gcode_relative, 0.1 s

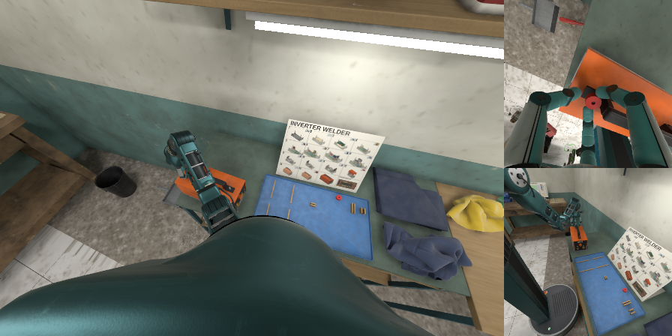R 437 382 150, 0 0 -100, -24 -97 0, 29, tips 0 -22 152, 20 12 152, -20 12 152. Base. Camera 98 14 804, 53 10 -84, 19 -98 0

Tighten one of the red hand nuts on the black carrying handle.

G91 G1 X-2.4 Y0.1 Z-0.1 A-0.1 B0.0 C10.6 S33.9
M100 (thumb) 0.0 1.7 -0.3
